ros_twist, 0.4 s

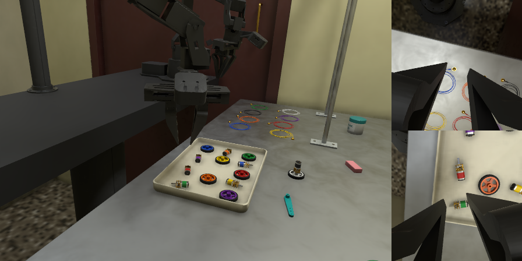R 385 -165 87, -2 1 -100, 88 48 -2, 23. L 316 222 153, -13 -2 -99, 2 100 -3, 23. Camera 607 -623 296, -37 86 -35, 91 41 4

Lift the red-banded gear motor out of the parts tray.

right_twist: {linear: {x: -0.006, y: 0.031, z: -0.032}, angular: {x: 0.00, y: 0.00, z: -0.15}}
right_gripper: {position: 0.023}
left_twist: {linear: {x: -0.037, y: 0.099, z: -0.077}, angular: {x: -0.01, y: 0.04, z: 0.04}}
left_gripper: {position: 0.023}
